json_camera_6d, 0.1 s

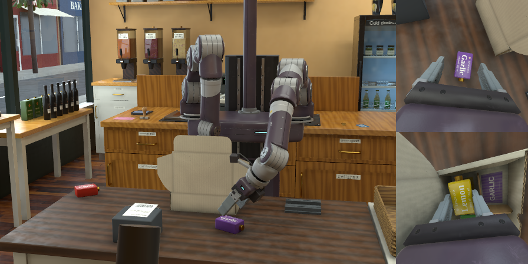R -22 203 1743, -28 96 5, 21 2 98, 48. L 104 225 1527, -49 69 53, 63 -14 76, 80. Base. Camera 593, -1 -98 -19
{"right": {"position": [-0.022, 0.203, 1.743], "rotation": [-0.937, -0.279, 0.209, 0.213, 0.015, 0.977], "gripper": 0.048}, "left": {"position": [0.104, 0.225, 1.527], "rotation": [-0.601, -0.711, 0.365, 0.631, -0.141, 0.763], "gripper": 0.080}, "base": [0.000, 0.000, 0.000]}

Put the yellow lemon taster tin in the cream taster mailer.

{"right": {"position": [-0.022, 0.215, 1.746], "rotation": [-0.936, -0.281, 0.211, 0.214, 0.020, 0.977], "gripper": 0.041}, "left": {"position": [0.104, 0.225, 1.528], "rotation": [-0.601, -0.710, 0.366, 0.631, -0.141, 0.763], "gripper": 0.080}, "base": [0.000, 0.000, 0.000]}
